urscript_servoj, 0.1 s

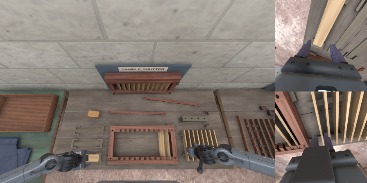R joints 23 78 -98 120 -20 -40 105, 119 -356 88, 0 0 -100, 0 -100 0, 23. L joints -27 74 -47 119 -26 -35 18, 69 334 84, -9 -11 -99, 97 20 -11, 65. Torso joints 636. Base. Head 0 69. Camera 216 0 943, 36 0 -93, 0 -100 0
servoj([0.3966, 1.3532, -1.7024, 2.0895, -0.3548, -0.6981, 1.8312]) # right
rq_move(192) # right
servoj([-0.4747, 1.2951, -0.8129, 2.0795, -0.4503, -0.6158, 0.3178]) # left
rq_move(79) # left
set_torso([0.636])
set_base([0.000, 0.000, 0.0000])
set_head([-0.0017, 1.2000])

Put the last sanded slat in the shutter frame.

servoj([0.3966, 1.3535, -1.7025, 2.0898, -0.3550, -0.6991, 1.8313]) # right
servoj([-0.5340, 1.3602, -0.8507, 2.0278, -0.2572, -0.5897, 0.0957]) # left
set_base([0.000, 0.000, 0.0002])
